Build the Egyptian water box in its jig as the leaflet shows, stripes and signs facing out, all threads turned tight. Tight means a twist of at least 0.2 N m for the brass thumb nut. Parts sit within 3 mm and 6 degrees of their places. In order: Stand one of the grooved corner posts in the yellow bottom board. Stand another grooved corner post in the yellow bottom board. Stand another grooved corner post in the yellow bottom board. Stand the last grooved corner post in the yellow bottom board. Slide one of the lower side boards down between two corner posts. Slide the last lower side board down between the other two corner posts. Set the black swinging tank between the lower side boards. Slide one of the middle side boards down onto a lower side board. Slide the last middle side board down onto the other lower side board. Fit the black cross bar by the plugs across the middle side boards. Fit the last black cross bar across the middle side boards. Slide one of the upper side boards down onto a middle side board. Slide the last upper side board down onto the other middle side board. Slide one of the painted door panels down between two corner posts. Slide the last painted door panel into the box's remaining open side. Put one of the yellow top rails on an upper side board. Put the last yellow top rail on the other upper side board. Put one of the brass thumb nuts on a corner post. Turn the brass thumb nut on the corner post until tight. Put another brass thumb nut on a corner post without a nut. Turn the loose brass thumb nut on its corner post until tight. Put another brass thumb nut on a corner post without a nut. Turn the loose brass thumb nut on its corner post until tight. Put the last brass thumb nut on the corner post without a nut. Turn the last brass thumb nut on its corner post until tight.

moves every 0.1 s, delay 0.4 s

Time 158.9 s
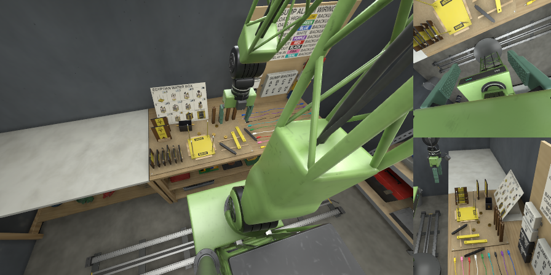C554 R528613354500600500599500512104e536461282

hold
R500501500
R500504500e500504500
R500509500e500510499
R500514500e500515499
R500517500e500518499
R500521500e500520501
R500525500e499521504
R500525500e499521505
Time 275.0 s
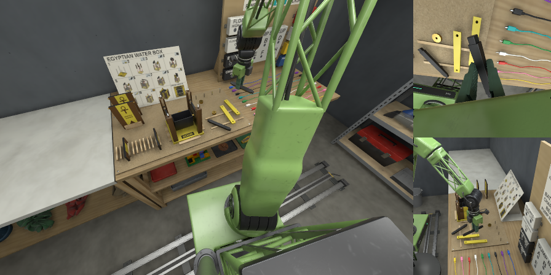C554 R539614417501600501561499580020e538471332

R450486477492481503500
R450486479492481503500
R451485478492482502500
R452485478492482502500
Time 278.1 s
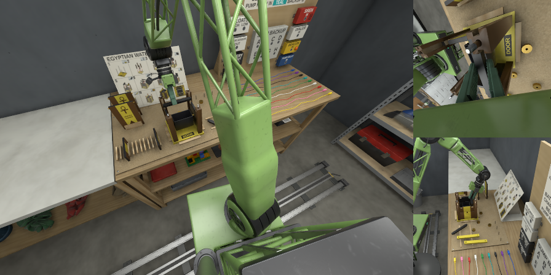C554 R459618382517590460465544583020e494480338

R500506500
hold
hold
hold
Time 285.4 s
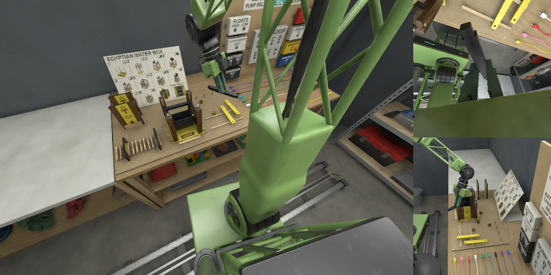C554 R518593377536590477550502586017e525464306

B500500508
B500500521
B500500536
B500500550
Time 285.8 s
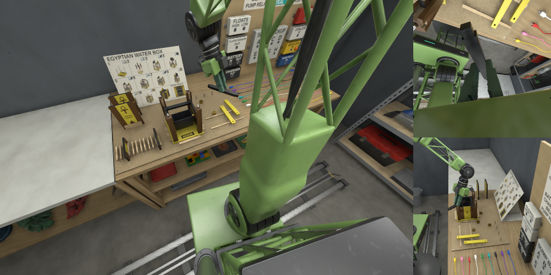C554 R518593377536590477550502586017e525464306

B500500560
B500500567
B500500571
B500500572
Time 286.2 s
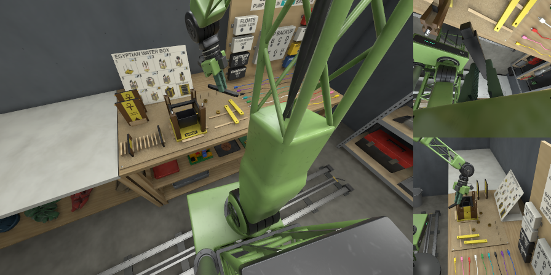C554 R518593377536590477550502586017e524464306

B500500569
B500500563
B500500553
B500500541
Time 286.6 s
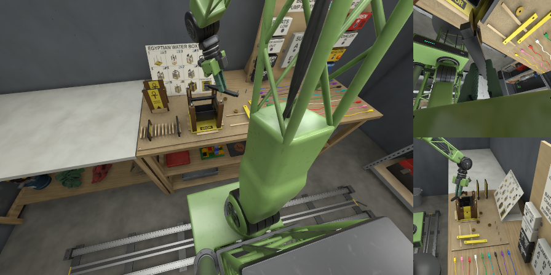C554 R518593377537590477550502586017e524464306

B500500527
B500500512
hold
hold
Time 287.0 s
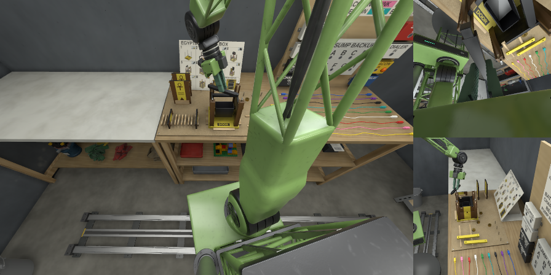C554 R518593377537590477550502586017e525464306

R505501503500496500500 B500500501
R512503507500491500500
R521505512501484499500
R528508516501478499500
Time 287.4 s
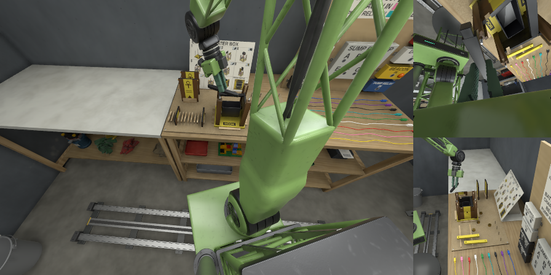C554 R518593377536590477550502586017e525464306

R529514517501477499500
R526519517502479499500
R516520511502486500500
R506516504501494500500
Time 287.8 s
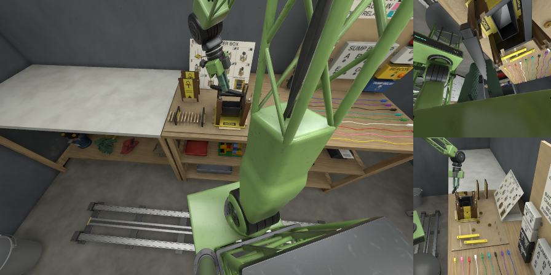C554 R525595381540590484535502594017e527464306

R501510501
hold
hold
hold
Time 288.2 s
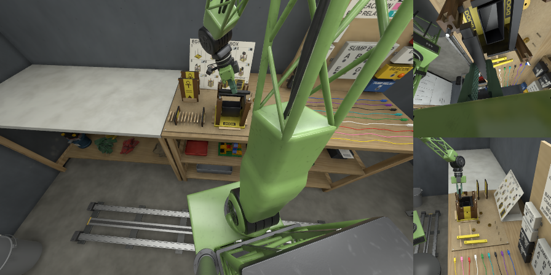C554 R534603386543590496510500599017e527465310

hold
hold
hold
R500506499
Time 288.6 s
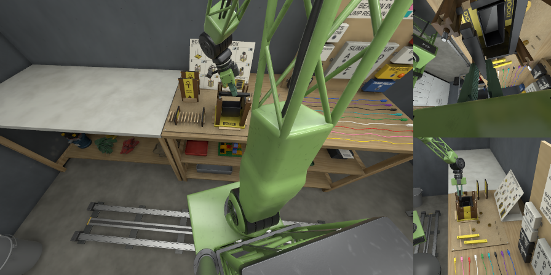C554 R534604386543590496510500600017e527465310

R500513499500501500500
R500521499
R500524499
R500521500
R500517500
R500512500
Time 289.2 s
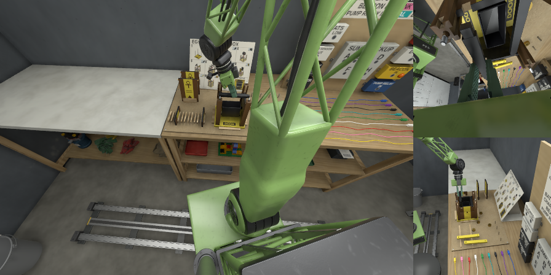C554 R534608386543590495511500599017e526466315

R500509500
R500508500
R499509500
R500507500
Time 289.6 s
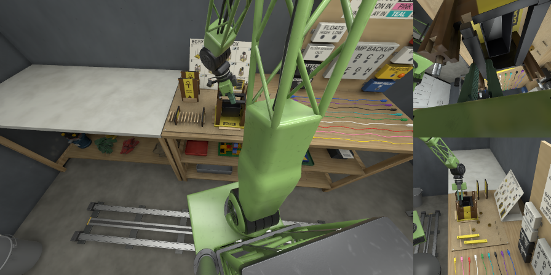C554 R534617386543590495511500599017e524468321

hold
hold
hold
hold
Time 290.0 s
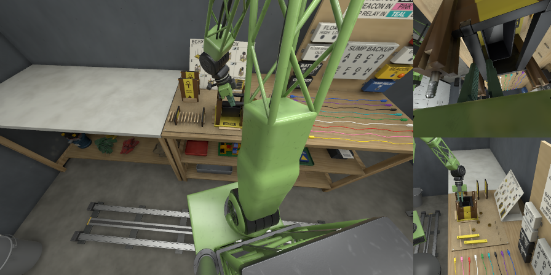C554 R534619386544590495511500599017e523469323

R500499500
R500492500
R501484499
R501478499
R500476501
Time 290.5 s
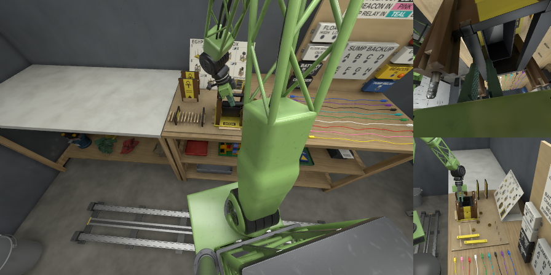C554 R534619386544590495511500599017e524469323

R500477501
R500481500
R500484500
R500491500
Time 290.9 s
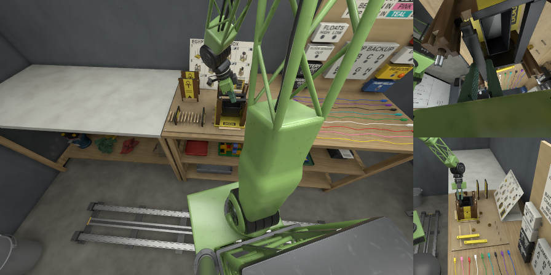C554 R534610386543590496511500599017e526466315

hold
hold
hold
hold
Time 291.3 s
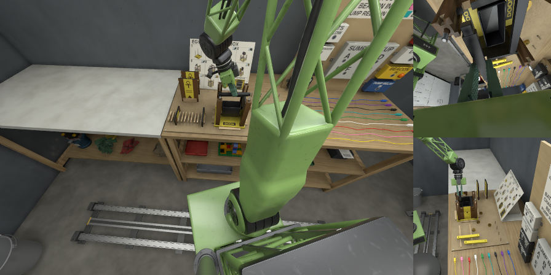C554 R534604386543590496511500599017e527465310

R500493500
R500486500500500501500
R500489499500500504500
R499499500500500506500
R499509501500500505500
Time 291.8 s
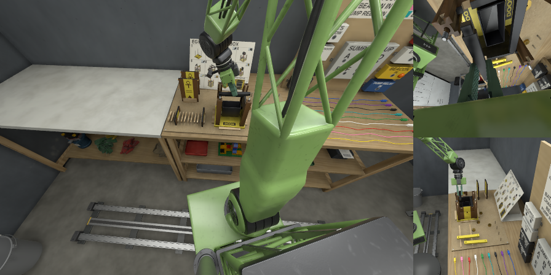C554 R534604386543590495511500599017e528465309

R499514501
R500510501
R500503500
hold
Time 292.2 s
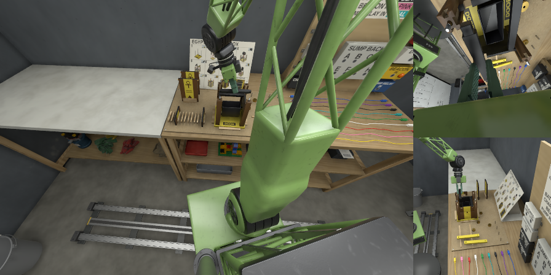C554 R533601386538592496511500599017e529464307

hold
hold
hold
hold
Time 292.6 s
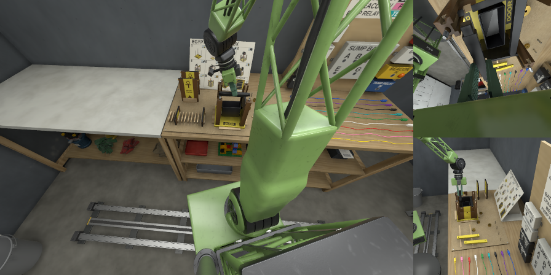C554 R533604386537593496511500599017e529465309

R500507500
R500514500
R500521500
R500524499
R500522500
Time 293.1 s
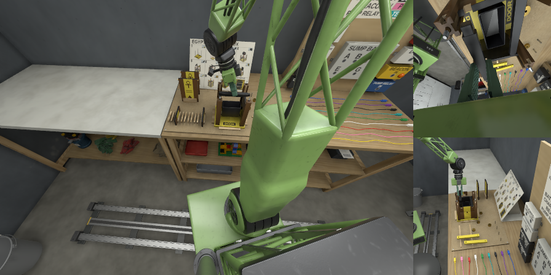C554 R533605386537593496511500599017e529465310

R500517500
R500512500
R500509500
R500508500
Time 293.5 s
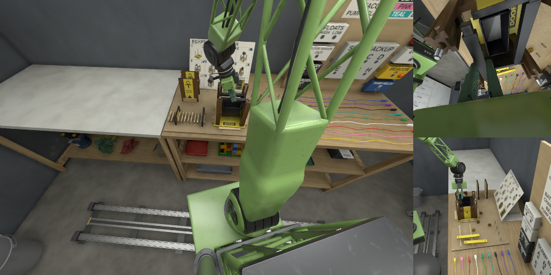C554 R533615386537593495511501599017e527467317

R500509500
R500506500
hold
hold
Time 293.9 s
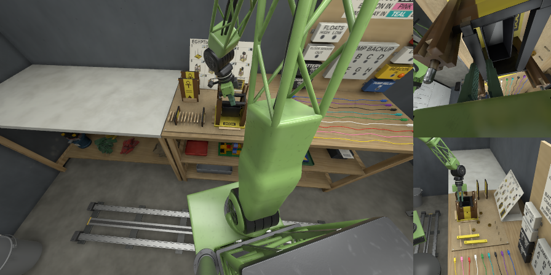C554 R533619386537593496511500599017e526468321

hold
hold
R500500500500500500513
hold
hold
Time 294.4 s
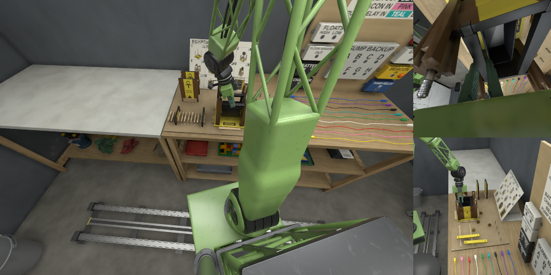C554 R533621386537593496511501599017e526469322

hold
R500499500
R500492500
R500482500500499500500
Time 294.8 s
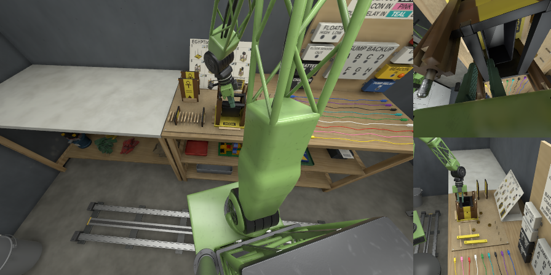C554 R533621386537593496511500599030e526468322

R498467500501498501500
R493457502501496501500
R480457503500488503500
R466466507499480504494
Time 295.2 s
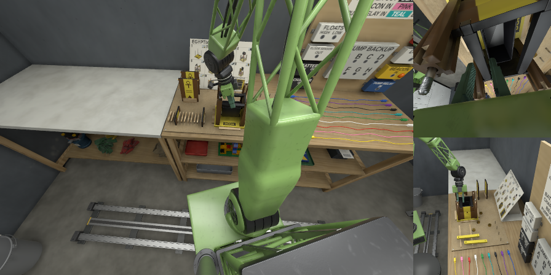C554 R533618386537593496511501599030e526467319

R456483507499475506500
R451500508499472507500
R449512508498470507500
R448516507497470507500
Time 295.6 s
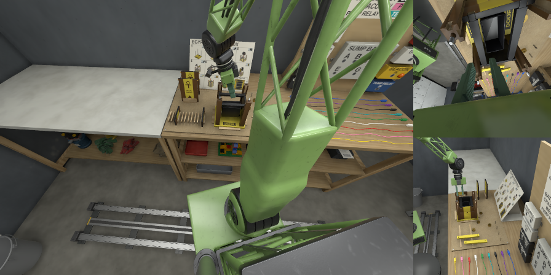C554 R527601387534594501497500600030e528464303

R448518507496470507500
R448518506496470507500
R448518506495470506500
R448517505495470506500
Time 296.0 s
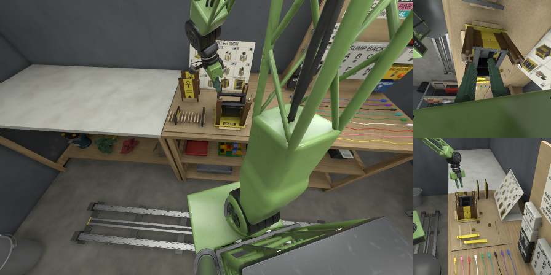C554 R506601391523597510457501590024e524464304

R449518505494470505500
R450519504494470504500
R452527504494471503500
R457534503494474503500
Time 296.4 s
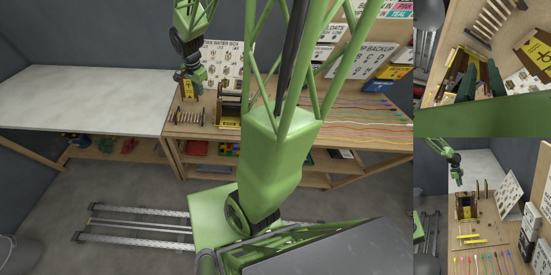C554 R484609393510599511422501562024e515467313

R468542502495481502500
R480545501497488501500
R490537500498494501500
R497525500
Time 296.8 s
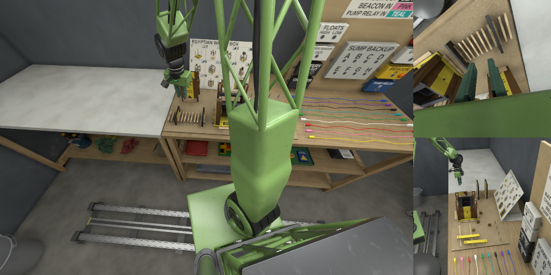C554 R463618395502600504403501524024e503473326

R500512500
R500504500
hold
hold
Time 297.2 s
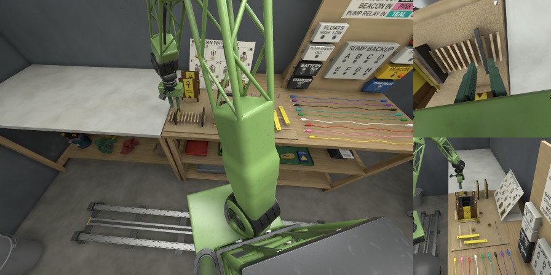C554 R456633395500600500400500508024e495479336

hold
R499506500
R499514500
R499522500
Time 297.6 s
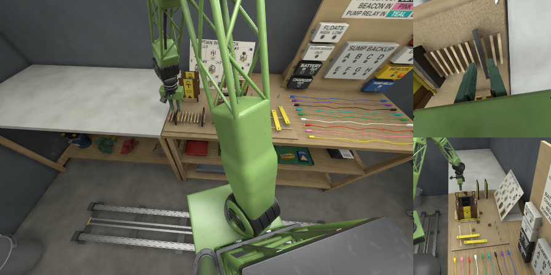C554 R456636395500600500400500508024e493480338

R500524500
R500521500
R500515500
R500507500
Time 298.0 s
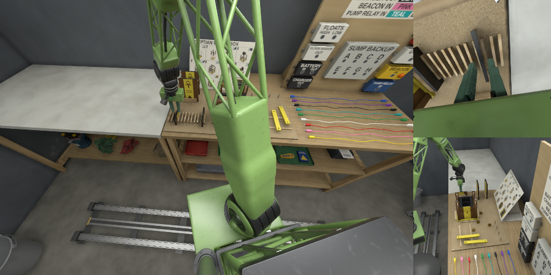C554 R455642395500600500400500508024e491482342

hold
hold
R500500500500500500476
hold
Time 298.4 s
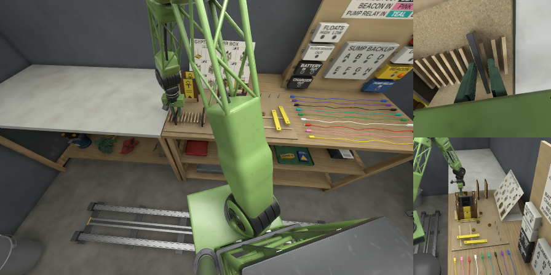C554 R455649395500600500400500508024e488486346

hold
hold
hold
hold
hold
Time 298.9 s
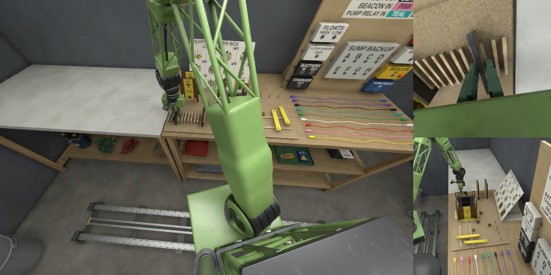C554 R455649395500600500400500508009e488486346

hold
R500492500
R501482500
R504469500500506500500
R508463501500513500500
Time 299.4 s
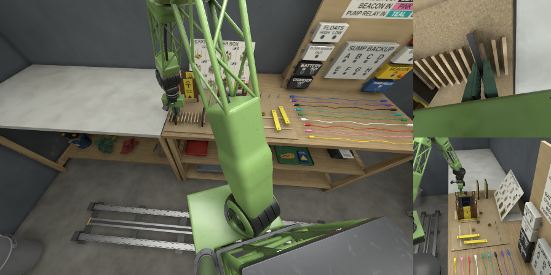C554 R455649395500600500400500508008e488486346

R514468501500521500500
R519478501500528500500
R521483502500531500500
R521483501500531500500
